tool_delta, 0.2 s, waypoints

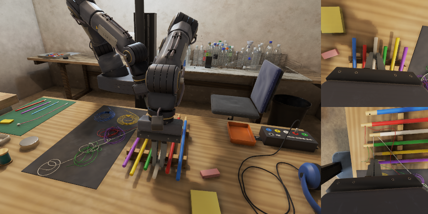R -31 320 630, 25 97 -4, -18 1 -98, 0. L 2 343 364, -3 98 -17, -98 0 20, 9. Camera 368, 1 44 90, 100 -2 0

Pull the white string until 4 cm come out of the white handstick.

R499500500500500501515 L500499500500500500515
